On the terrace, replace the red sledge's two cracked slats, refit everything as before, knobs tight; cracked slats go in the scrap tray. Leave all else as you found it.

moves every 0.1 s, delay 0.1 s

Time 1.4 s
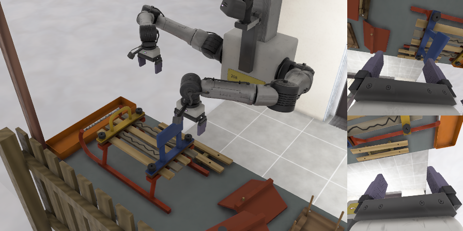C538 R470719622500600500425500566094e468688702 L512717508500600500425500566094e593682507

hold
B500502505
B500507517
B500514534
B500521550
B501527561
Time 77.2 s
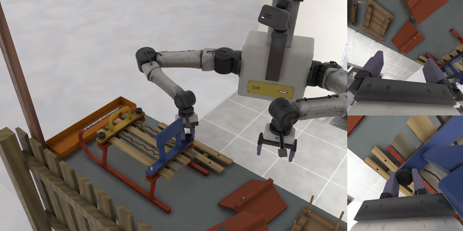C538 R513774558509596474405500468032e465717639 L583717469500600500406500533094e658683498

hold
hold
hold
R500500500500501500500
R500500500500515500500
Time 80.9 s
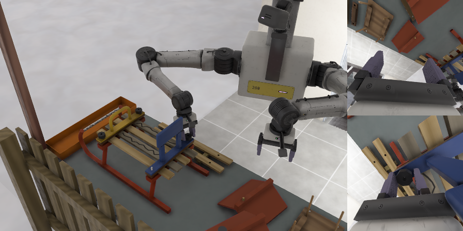C538 R512774558513596475411500454044e466717639 L582717469500600500406500533094e658683498

R500500500500512500500
R501500501500531500500e498498497
R501500501500546500500
R501500500500552500500
R501500499500554499500
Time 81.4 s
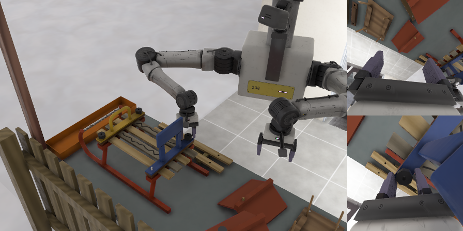C538 R512774559499596472400499500044e465716637 L582717469500600500406500533094e658683498

R501500499500554499500e499504472
R500500500500555500500
R500500500500555500500
R501500500499545500479
R500500500500524500500
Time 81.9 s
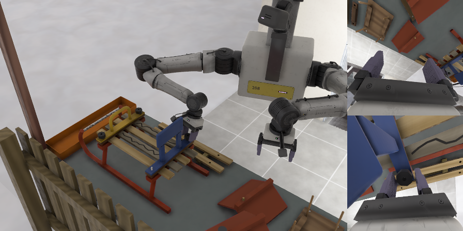C538 R513774558477596484444500583044e465719623 L582717469500600500406500533094e658683498

hold
hold
hold
hold
R500500500500491500500
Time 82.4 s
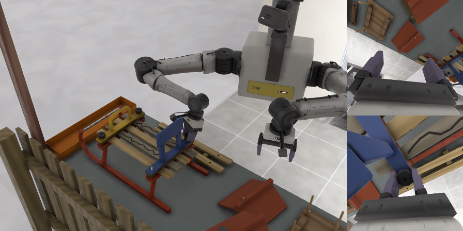C538 R513774558475596487455500589032e465720620 L582717469500600500406500533094e658683498

R500500501500473500500e499494515
R500501501500459500500
R500500501500454500500
R499500501500453500500
R499500501500453500500
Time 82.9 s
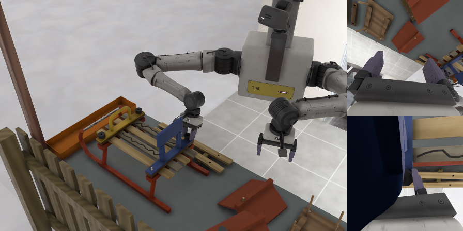C538 R513774558487596476413500549032e465718628 L582717469500600500406500533094e658683498

R499499501500461500500
R499498501500479500500
R499497501
hold
hold
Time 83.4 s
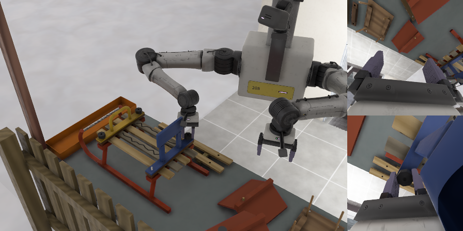C538 R513773559499596472400500506032e465717636 L583717469500600500406500533094e658683498

hold
R500494501
R499488501
R493487505501504500500
R486489510502508500500
R475493519504515500500
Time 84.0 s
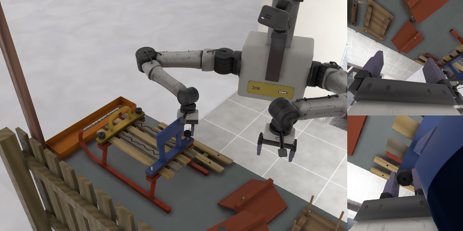C538 R511769559498596473400500508032e465716638 L582717469500600500406500533094e658683498

R465497526506521499500
R460501532507525498500
R459505535507528497500
R462510536506531497500
R466515537504533498500e515499539 Le501500500
